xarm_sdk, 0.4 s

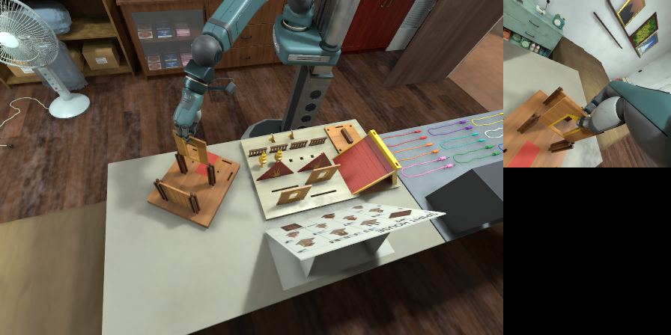R 486 664 1061, 10 4 -99, 48 87 9, 0, tips 16 39 125, 17 55 126, 7 45 62. Base. Camera 368 1110 1588, -10 -54 -84, -100 6 8
arm.set_servo_cartesian([485.9, 663.6, 1060.8, 174.9, 3.8, 150.6])
arm.set_gripper_position(0)
arm.move_thumb(15.8, 39.0, 124.7)
arm.move_index(16.9, 55.0, 126.1)
arm.move_middle(6.5, 45.1, 62.5)
base.move(0.0, 0.0, 0.0)

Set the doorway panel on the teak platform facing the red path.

arm.set_servo_cartesian([485.0, 663.7, 1049.6, 175.0, 4.0, 150.7])
arm.move_thumb(17.4, 49.0, 121.6)
arm.move_index(18.2, 44.9, 122.7)
arm.move_middle(6.5, 45.1, 62.4)
